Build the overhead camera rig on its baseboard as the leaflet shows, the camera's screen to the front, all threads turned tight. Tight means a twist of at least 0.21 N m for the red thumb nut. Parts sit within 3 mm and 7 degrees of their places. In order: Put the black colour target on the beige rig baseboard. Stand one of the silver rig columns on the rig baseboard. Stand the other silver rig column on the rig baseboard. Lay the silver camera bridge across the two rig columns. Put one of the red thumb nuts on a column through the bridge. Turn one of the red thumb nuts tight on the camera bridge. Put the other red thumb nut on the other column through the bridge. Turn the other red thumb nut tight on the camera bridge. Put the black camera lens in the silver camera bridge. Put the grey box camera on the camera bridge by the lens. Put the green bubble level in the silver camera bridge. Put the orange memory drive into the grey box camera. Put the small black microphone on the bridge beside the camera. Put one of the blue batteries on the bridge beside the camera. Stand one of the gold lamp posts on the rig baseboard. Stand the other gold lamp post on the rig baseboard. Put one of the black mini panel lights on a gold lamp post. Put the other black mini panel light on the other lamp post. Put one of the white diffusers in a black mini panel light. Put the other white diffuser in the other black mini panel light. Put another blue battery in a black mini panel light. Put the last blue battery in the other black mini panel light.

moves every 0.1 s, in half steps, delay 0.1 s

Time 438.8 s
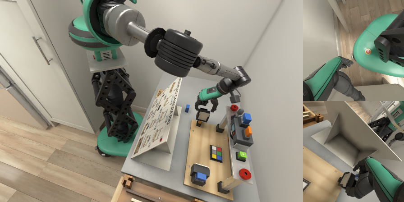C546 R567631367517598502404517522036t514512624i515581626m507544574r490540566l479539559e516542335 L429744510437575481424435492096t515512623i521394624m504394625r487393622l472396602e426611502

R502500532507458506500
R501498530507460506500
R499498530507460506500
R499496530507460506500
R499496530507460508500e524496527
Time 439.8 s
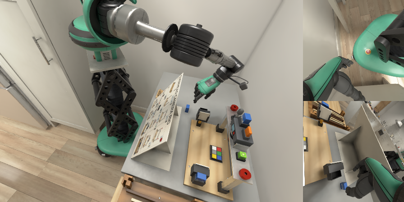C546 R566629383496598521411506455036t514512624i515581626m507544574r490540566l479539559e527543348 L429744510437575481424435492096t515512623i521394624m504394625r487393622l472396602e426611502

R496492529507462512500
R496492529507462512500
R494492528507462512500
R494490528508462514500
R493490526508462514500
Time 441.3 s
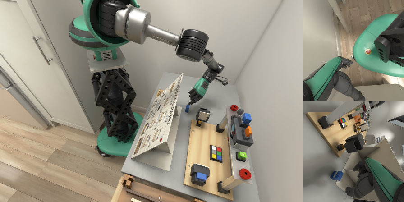C546 R560651399452586515469499405036t514512624i515581626m507544574r490540566l479539559e536558377 L429744510437575481424435492096t515512623i521394624m504394625r487393622l472396602e427611502

R500528500
hold
R500500500
hold
hold
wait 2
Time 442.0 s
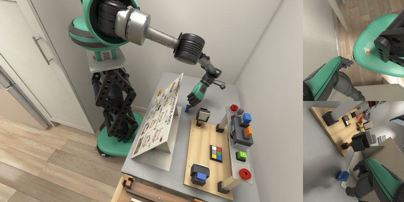C546 R560655399453587515469500405036t514512624i515581626m507544574r490540566l479539559e535561379 L429744510437575481424435492096t515512623i521394624m504394625r487393622l472396602e427611502

R497510497
R494522491t500503500i500497500
R494530491t500508500i500492500
R496532495t500512500i500488500
R497532499t500511500i500487500
R498528501t501510500i501488500
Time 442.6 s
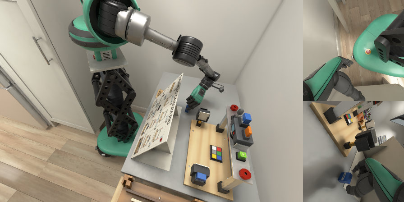C546 R559660398453587515468500405026t514519625i515574626m507544574r490540566l479539559e534564381 L429744510437575481424435492096t515512623i521394624m504394625r487393622l472396602e427611502

R500516500t500509500i500493500
Rt501502499i501494498
Rt501509497i502487496m500500498r500501498l500501498
Rt502517494i503480493m500500497r500500497l500500497
Rt502520494i503481494l501500497
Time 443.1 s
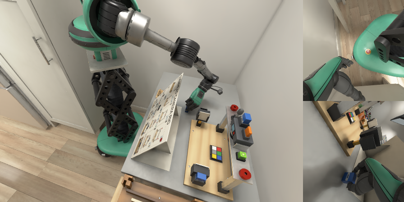C546 R559664398453587515469500405017t514524625i515566625m507544574r490540565l479539559e533567383 L429744510437575481424435492096t515512623i521394624m504394625r487393622l472396602e427611502

Rt502521494i503480494m500500497r500500497l501500498
Rm500500497r500500497l501501498
Rm500500497l500500498
Rm500500497r500500497l500500498
hold
Rm500500497r500501497l500501498
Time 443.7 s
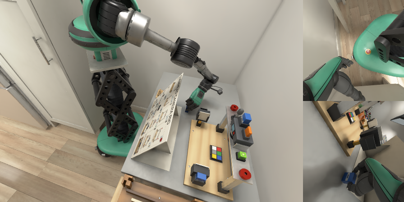C546 R559664398453587515468500405016t514525624i515566625m507544567r490540559l479540553e533567383 L429744510437575481424435492096t515512623i521394624m504394625r487393622l472396602e427611502

hold
R498496501m500500497l500501498
R500480500r499501498
R500458500
R500438500501494502500m500501499l500501499
R500422500501488502500
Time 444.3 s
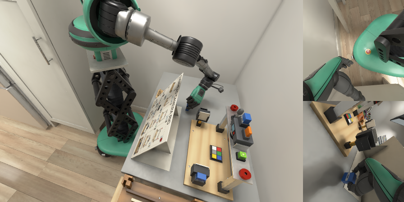C546 R559658398453587515469500405016t515525624i515566626m507544564r490541556l479541551e534564380 L429744510437575481424435492096t515512623i521394624m504394625r487393622l472396602e427611502

R501406502500478500500r500502499
R501394502500470500500
R501392502501464502500e505430468
R502398499501462502500 Le497500499
R505414496498460501500
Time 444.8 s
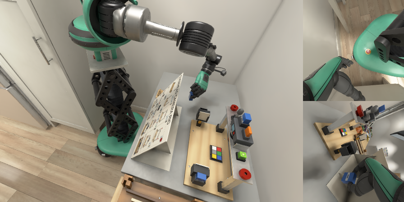C546 R559631398450587502496501400016t515525624i515566626m507545563r490543556l478542551e536544368 L429744510437575481424435492096t515512623i521394624m504394625r487393622l472396602e427611502

R507432491498460501500
R508448488498460501500
R511462485498460501500
R512478480498460501500
R514488480501460502500
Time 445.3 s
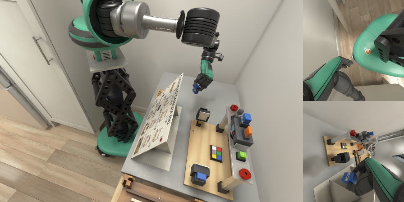C546 R561619394453587486528500404016t515525624i515566626m507545563r490543556l478542551e535537364 L429744510437575481424435492096t515512623i521394624m504394625r487393622l472396602e426611502

R515496477500460500500
R515498477500462500500
R515498477500462500500
R513500478500460500500
R515500477499460498500
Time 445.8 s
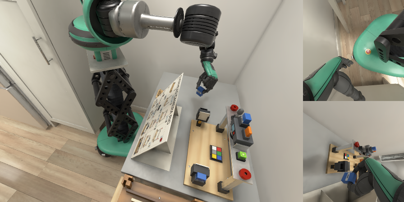C546 R565618388460587471559500419016t515525624i515566626m507545563r490543556l478542551e533534358 L429744510437575481424435492096t515512623i521394624m504394625r487393622l472396602e426611502

R514500475499460498500
R514498475500460500500
R512498476500460500500e475504458
R512500476500460500500e471512453
R511502474499462498500e466520451
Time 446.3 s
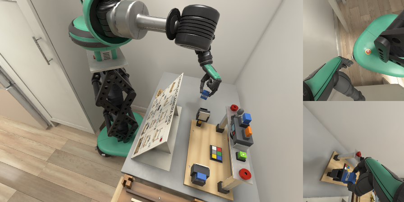C546 R570618381473587459584500446016t515525624i515566626m507545563r490543556l478542551e528533349 L429744510437575481424435492096t515512623i521394624m504394625r487393622l472396602e426611502

R512510476499462498500e467524453
R510522477500466500500e469526460 Le504498500
R509534484500476500500
R505538490499486498500
R501526497
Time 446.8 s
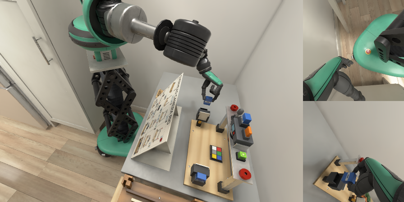C546 R573623376485587453596500471016t515525624i515566626m507545563r490543556l478542551e521539340 L429744510437575481424435492096t515512623i521394624m504394625r487393622l472396602e426611502

R500510500
hold
hold
hold
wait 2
R494508500502502499500
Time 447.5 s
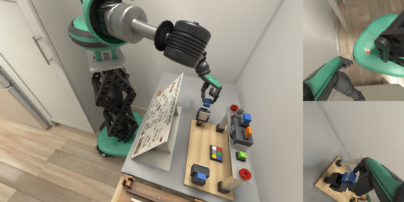C546 R573626375487587452596499472016t515525624i515566626m507545563r490543556l478542551e521540340 L429744510437575481424435492096t515512623i521394624m504394625r487393622l472396602e427611502

R488514498504502499500
R490516495
R495512493
R499508492
R501506491
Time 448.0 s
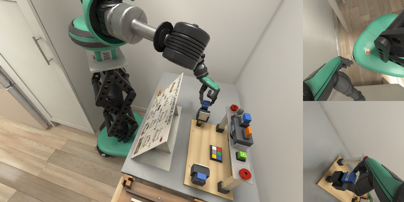C546 R571629374487588454596499471016t515525624i515566626m507545563r490543556l478542551e520541339 L429744510437575481424435492096t515512623i521394624m504394625r487393622l472396602e427611502

R500508496
R500510500
R500508504
hold
hold
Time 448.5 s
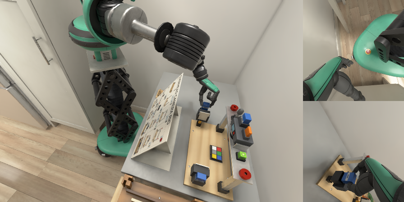C546 R571631374487588454596499471016t515525624i515566626m507545563r490543556l478542551e521541340 L429744510437575481424435492096t515512623i521394624m504394625r487393622l472396602e427611502

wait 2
R500512500
R500526500
R500534500
R499530498
R498518494
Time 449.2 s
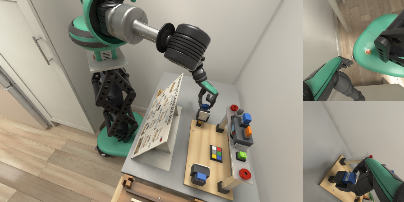C546 R571636374487588454596499471016t515525624i515566626m507545563r490543556l478542551e522543342 L429744510437575481424435492096t515512623i521394624m504394625r487393622l472396602e427611502

R496506491
R495498487e488506485
R495496487e485508484
R498498494t503519495
R501502502
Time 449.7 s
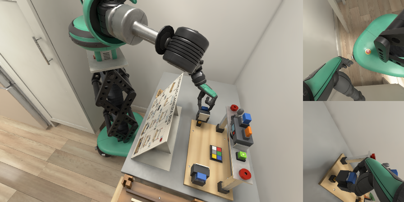C546 R571637372487588454596499471016t516525624i515566626m507545563r490543556l478542551e521544340 L429744510437575481424435492096t515512623i521394624m504394625r487393622l472396602e426611502

R503504507
R504504509
hold
hold
hold
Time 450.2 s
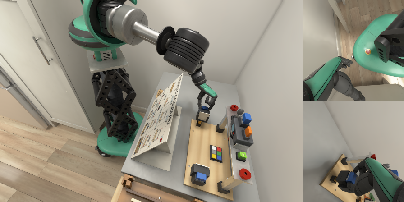C546 R571638373487588454596499471016t516525624i515566626m507545563r490543556l478542551e522545341 L429744510437575481424435492096t515512623i521394624m504394625r487393622l472396602e426611502

R500498500t500510498i501490497
Rt499500500i500499500
R500496500t500499500i500501500
Rt500499500i500502500
Rt500498500i500502500
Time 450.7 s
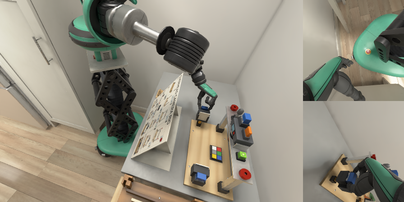C546 R571638373487588454596499471019t515523624i515567626m507545563r490543556l478542551e522545341 L429744510437575481424435492096t515512623i521394624m504394625r487393622l472396602e426611502

Rt500498500i500502500
Rt500491500i500510500m500499504r500498504l500499503
Rt500488500i500513500m500499506
Rt500490500r500498507l501498506
Rt499496500m499500506r500500504
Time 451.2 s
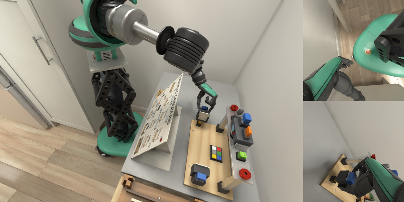C546 R571638374487588454596499471030t515515624i515576626m507544566r490541558l478541553e522544341 L429744510437575481424435492096t515512623i521394624m504394625r487393622l472396602e426611502

Rt500501500m499500505r500500503l500500503
R500498500m499500505r500500502l500500502
R498482501t500501500r500500502l500500502
R498462501500502500500r500500502l501499502
R493442498496506501500r500500502
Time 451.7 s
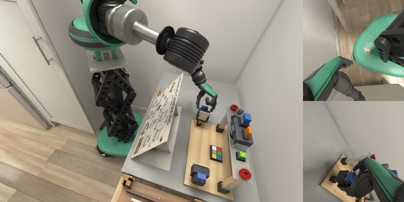C546 R571635374487588454596499471036t515512624i515582626m506544574r490541564l478539558e521543340 L429744510437575481424435492096t515512623i521394624m504394625r487393622l472396602e426611502

R485428495495510504500
R476414492493518509500r500499501
R468404491490522513500
R466400490488524513500
R466400490488524513500
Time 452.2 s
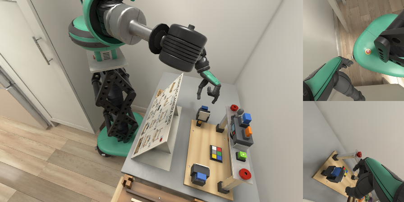C546 R565615372476584451591502459036t515512624i515582626m506544574r490540566l479539559e517539336 L429744510437575481424435492096t515512623i521394624m504394625r487393622l472396602e426611502

R467408492490522513500
R471418492492518512500e497474499
R476436494493512509500e498462501
R485452495495508504500e499458503 Le498500501
R492474497e499472503
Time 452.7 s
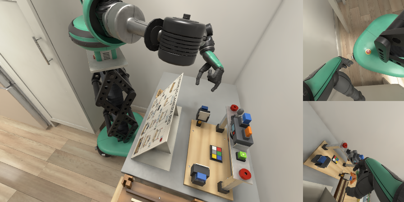C546 R558595370463578451584506446036t515512624i515582626m506544574r490540566l479539559e515534335 L429744510437576481424435492096t515512623i521394624m504394625r487393622l472396602e427611502

hold
hold
R500500500
hold
hold
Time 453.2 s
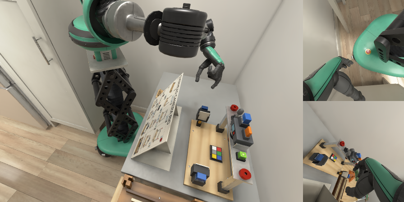C546 R557592369461578450583506445036t515512624i515582626m506544574r490540566l479539559e515530335 L429744510437575481424435492096t515512623i521394624m504394625r487393622l472396602e427611502

hold
hold
hold
hold
hold
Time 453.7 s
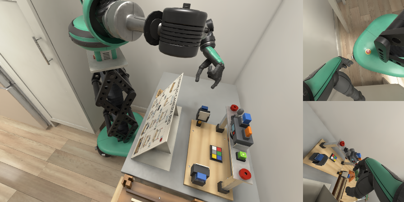C546 R557592369461578450583506445036t515512624i515582626m506544574r490540566l479539559e515530335 L429744510437575481424435492096t515512623i521394624m504394625r487393622l472396602e427611502

done
